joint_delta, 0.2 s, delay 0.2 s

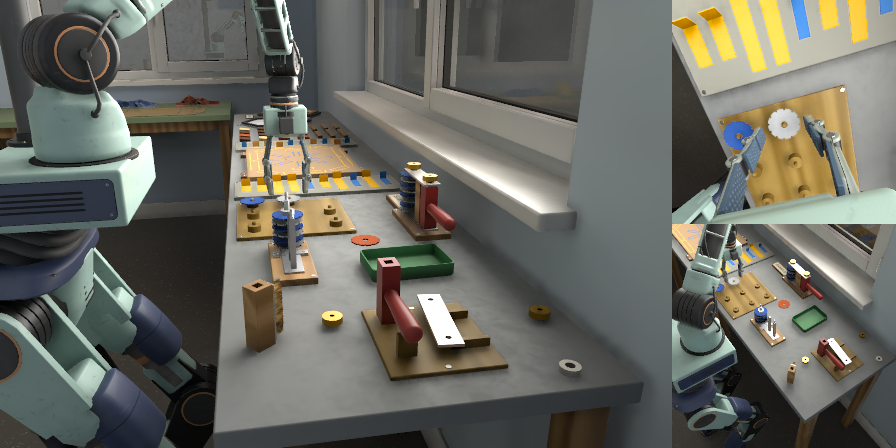R joints -34 49 24 97 -28 40 -18, 356 406 49, 0 0 -100, 100 0 0, 68. Torso joints 336. Base. Camera 268 -857 384, 15 93 -33, 99 -16 -1

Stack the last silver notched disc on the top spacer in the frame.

R496516491502492476505500 B500500500
